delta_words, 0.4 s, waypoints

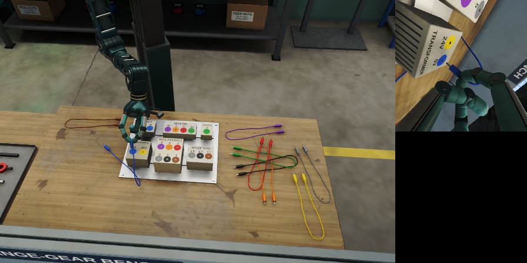R -239 901 699, -12 43 -89, -7 -90 -43, 15, tips 0 29 104, 8 4 148, -8 5 148. Base. Camera 1866, 0 77 63, 100 0 0

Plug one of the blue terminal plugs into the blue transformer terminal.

R left 2 down 8 near 4 tipaway 8 tipright 2 close 13t500500500i492495495m508495495 B500500500
